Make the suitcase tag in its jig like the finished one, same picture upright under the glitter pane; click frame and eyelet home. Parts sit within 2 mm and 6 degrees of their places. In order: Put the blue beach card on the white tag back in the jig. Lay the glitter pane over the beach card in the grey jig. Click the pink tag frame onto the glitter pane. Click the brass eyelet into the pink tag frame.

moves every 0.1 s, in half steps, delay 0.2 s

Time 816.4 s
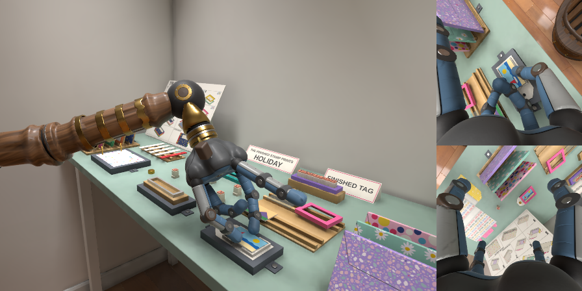C516 R597517320493598520572491569195t500390679i609500679m500609679r391500679e567502224 L513571364544577454428500430024t500521678i644500659m499477682r524500630e383540372

L498506501503500495500
L497508497509500490500
L497504497508500492500
L496500499
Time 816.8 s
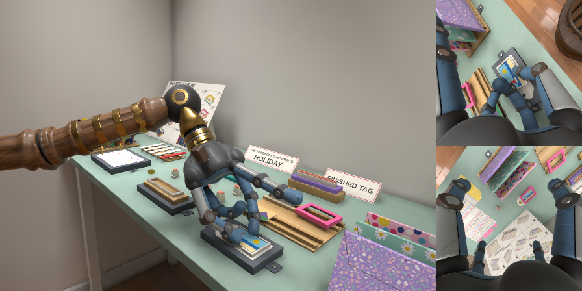C516 R597517320493598520572491569195t500390679i609500679m500609679r391500679e567502224 L513573365547576456429505430024t500521678i644500659m499477682r524500630e381542368

hold
hold
hold
Lt500505499m500497500
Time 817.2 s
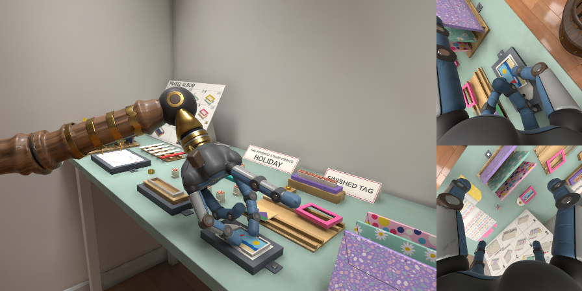C516 R597517320493598520572491569195t500390679i609500679m500609679r391500679e567502224 L513573365548576458429507430024t500521678i644500659m500477682r524500630e381543368

Lm500496500
Lt500505499
Lt500507501m500496500
Lt500504502m500496500
Lm500496500
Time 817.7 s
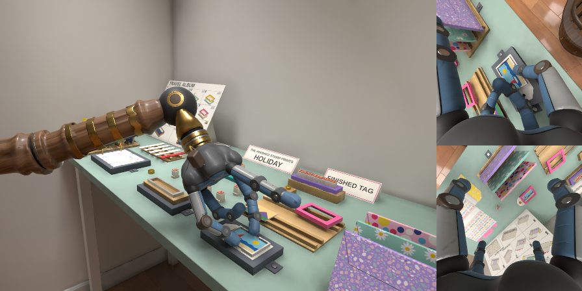C516 R597517320493598520572491569195t500390679i609500679m500609679r391500679e567502224 L513573365548577458429507430032t500526677i644500659m500474681r524500630e381543368

Lm500496500
Lt500501501
Lt500502501m500499499
Lm500501499
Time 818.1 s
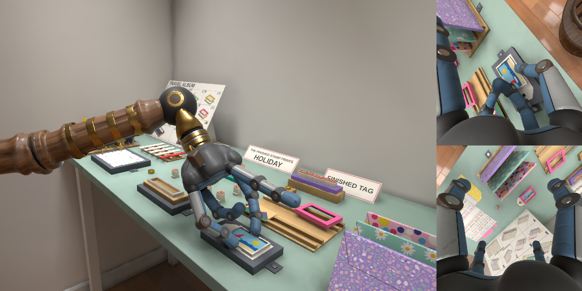C516 R597516320493598520572491569195t500390679i609500679m500609679r391500679e567502224 L513573365548577457429506430040t500529679i644500659m500469681r524500630e381543368

Lt500503501m500501498
Lm500501499
L498498500t500503501
L499486504t500503501
L503474515
L512466544t500499500e516468553
